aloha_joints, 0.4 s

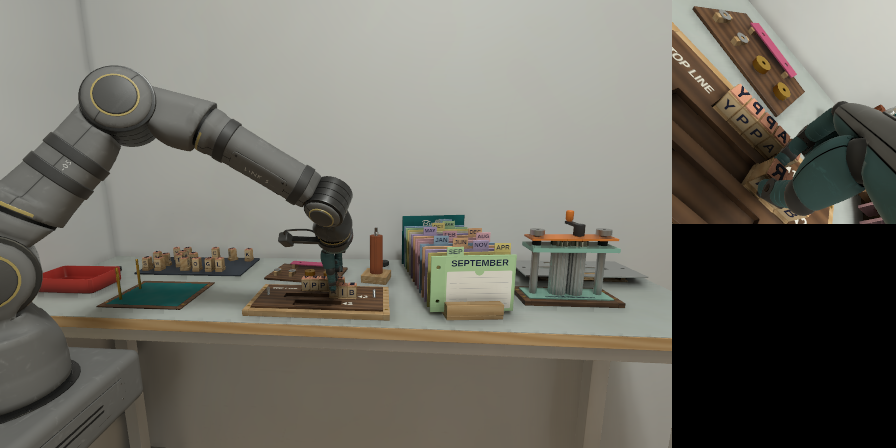R joints 42 34 -28 94 68 57 -105, 372 -383 43, 8 -1 -100, 100 0 8, 6, tips 13 27 104, 13 54 105, 6 38 53. Torso joints 441. Base. Camera -308 -474 292, 98 12 -18, 12 -99 -2
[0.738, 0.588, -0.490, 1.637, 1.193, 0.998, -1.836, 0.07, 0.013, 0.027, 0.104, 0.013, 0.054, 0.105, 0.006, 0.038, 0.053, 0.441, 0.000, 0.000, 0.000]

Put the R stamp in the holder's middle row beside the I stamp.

[0.706, 0.606, -0.507, 1.603, 1.134, 0.986, -1.770, 0.00, 0.013, 0.035, 0.102, 0.014, 0.046, 0.103, 0.006, 0.038, 0.053, 0.441, 0.000, 0.000, 0.000]
